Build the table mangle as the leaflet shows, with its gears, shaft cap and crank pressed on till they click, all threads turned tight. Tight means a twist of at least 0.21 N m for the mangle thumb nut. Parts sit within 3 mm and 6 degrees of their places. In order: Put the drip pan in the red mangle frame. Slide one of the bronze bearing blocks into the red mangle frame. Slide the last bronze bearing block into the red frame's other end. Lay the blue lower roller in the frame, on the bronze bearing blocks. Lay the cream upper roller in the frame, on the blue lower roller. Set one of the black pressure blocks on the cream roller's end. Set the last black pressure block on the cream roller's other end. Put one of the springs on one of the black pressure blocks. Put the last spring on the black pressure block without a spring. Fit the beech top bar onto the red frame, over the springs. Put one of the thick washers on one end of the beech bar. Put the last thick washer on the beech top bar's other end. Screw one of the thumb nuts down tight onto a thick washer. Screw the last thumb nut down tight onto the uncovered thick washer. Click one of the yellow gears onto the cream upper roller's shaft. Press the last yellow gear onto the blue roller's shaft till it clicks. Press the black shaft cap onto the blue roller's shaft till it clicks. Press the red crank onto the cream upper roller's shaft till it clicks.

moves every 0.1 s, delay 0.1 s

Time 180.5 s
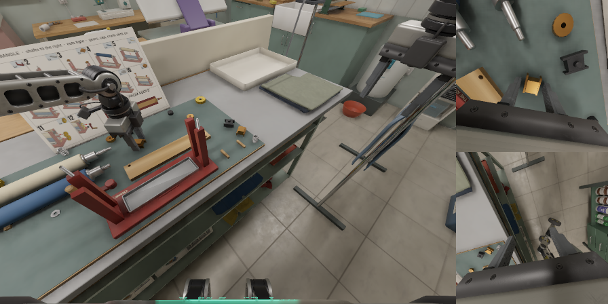C552 R584553324500600500559500419071e620503262 L426605342500600500498500600044e392531281 E500550

L502483500500498499500
L503479500499490497500
L503487499498477494500e498494498
L504495500498468492500
L503498500498465492500
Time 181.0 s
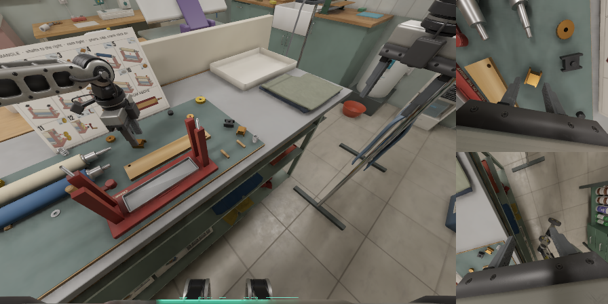C552 R584553324500600500559500419071e620503262 L427599342504600499481501598044e391529279 E500550

L503498500496464492515
L503498500494465491500
L503499500493466491500
L503499500492466491500
L503498500492466491500
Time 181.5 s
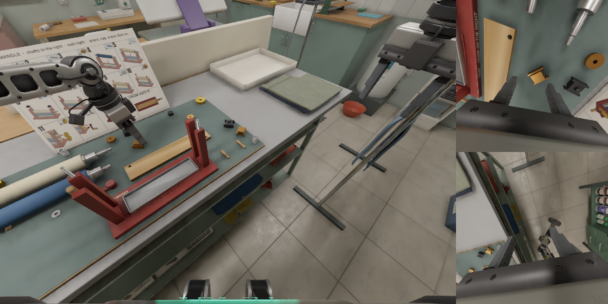C552 R584553324500600500559500419071e620503262 L429598342522597499422518560059e389531276 E500550

L503498499490466492500
L503498499488466492500e497499498
L503498500488467492500
L503498501487468492500
L503498500486468491500
